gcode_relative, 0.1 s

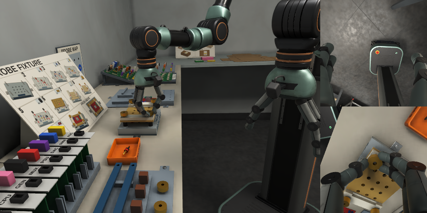R 556 -209 80, 0 0 -100, 99 -11 0, 14, tips 0 -16 145, 12 15 146, -12 15 146. L 484 182 114, 0 0 -100, 0 -100 0, 126, tips 0 75 145, 12 -74 147, -12 -74 147. Base. Camera 941 364 348, -56 -75 -35, -79 61 -5

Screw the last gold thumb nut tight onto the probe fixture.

T1 G91 G1 X0.0 Y0.4 Z0.0 A0.0 B0.0 C-12.0 S0.3
T1 M100 (middle) 0.0 1.0 0.1
